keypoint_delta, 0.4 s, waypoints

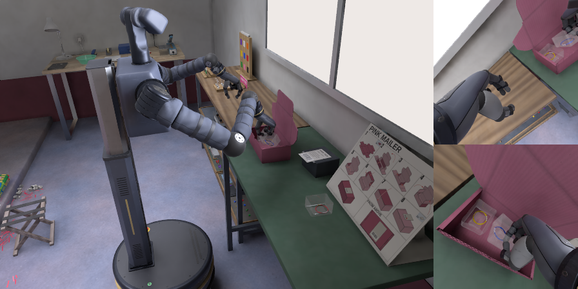R 185 743 1430, -15 99 -2, 97 15 17, 0, tips 16 38 106, 19 50 108, 7 45 63, -10 43 56, -22 42 50. L 50 629 1707, 0 100 0, -100 0 -7, 29, tips 15 -24 124, 23 -69 125, 7 -69 125, -10 -40 66, -22 -39 59. Base. Camera 1601, -3 47 88, 100 6 0

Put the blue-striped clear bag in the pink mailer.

R509549508483495498491499499t501505498i501494497m500500500r500500500l501499501 L500500500504499500496500498t500500500i500500500m500500500r500500500l500500500 B500500500
